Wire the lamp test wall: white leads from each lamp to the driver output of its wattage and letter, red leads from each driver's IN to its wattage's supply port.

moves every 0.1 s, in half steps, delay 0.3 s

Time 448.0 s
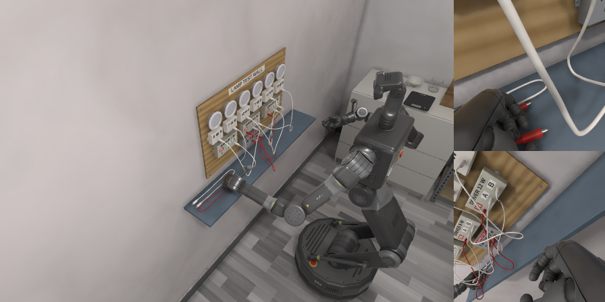C543 R629786602431506428433533567009t518530607i518564608m507544574r490540566l478539560e742794578 L494819526531590529568500427009t518470606i517435608m506457574r490460566l478461559e558786452

Lt500497499i501504499m500500499r500500499l501500499
Lt500495498i501506498m500500497r500500497l501500497
Lt500495498
Lt500497499i500502499m500500497r500500497l501500497
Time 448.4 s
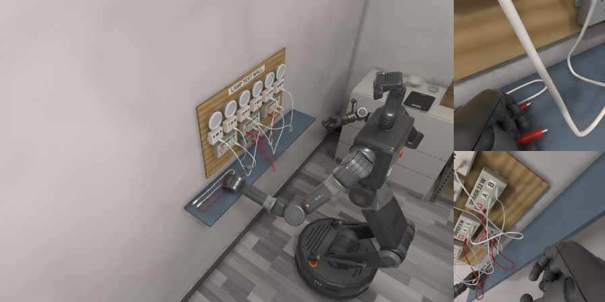C543 R629786602431506428433533567009t518530607i518564608m507544574r490540566l478539560e742794578 L494819527531591529568500427010t518471607i517435608m506457574r490460566l478461560e558786453

Lt500500501i500499500m500500497r500500497l500500498
Lt500502501m500500497l500500498
Lt499504502i499496502m500499498r500499499l500499499
Lt499501501i499499501m500500502r500499501l500500501
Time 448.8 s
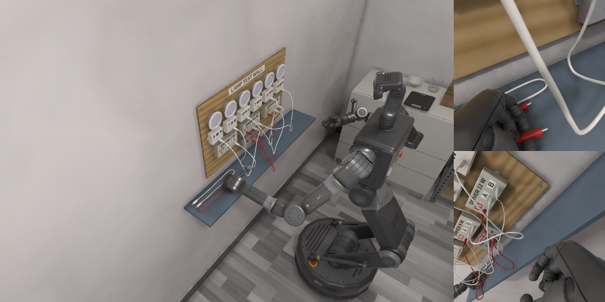C543 R629786602431506428433533567009t518530607i518564608m507544574r490540566l478539560e742794578 L494820526531591529568500427002t518466604i518440606m506457570r490460563l479461557e558786452

L500502500t500494498i501506498
L500506500t501486494i502513494m500500501r500499500l501500500
Lt502481490i504517490m500500497r500499498l500499498
Lt502484491i503515492r500500497
